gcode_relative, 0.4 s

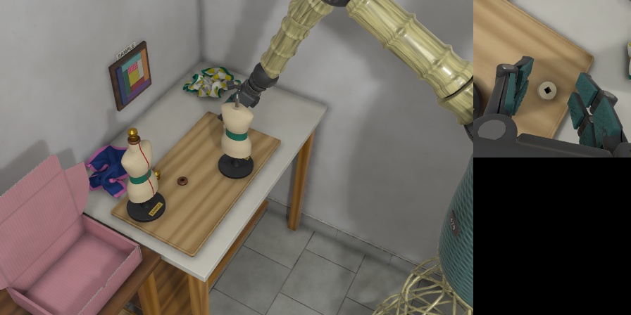R 756 -652 102, 54 -11 -83, -21 -98 0, 59. Base. Camera 695 712 1276, 1 -70 -72, -100 -3 1

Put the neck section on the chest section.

G91 G1 X3.6 Y-4.0 Z-31.8 A-0.2 B0.0 C1.2 S59.2
